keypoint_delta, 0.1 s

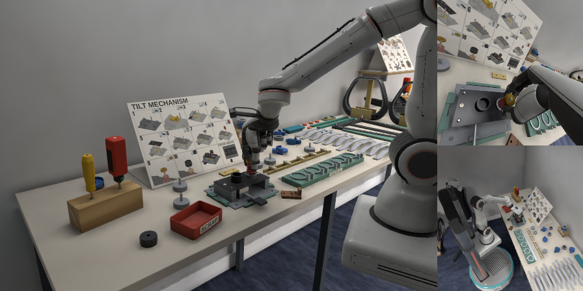R 117 380 979, 2 100 2, -15 -1 99, 23, tips 22 43 176, 34 88 178, 9 86 177, -14 61 80, -31 59 72. Base. Camera 476, 0 31 95, 100 -1 0

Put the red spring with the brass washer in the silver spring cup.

R500506500496500515501500486t502511497i499492498m500497499r500500500l501500500 B500500500
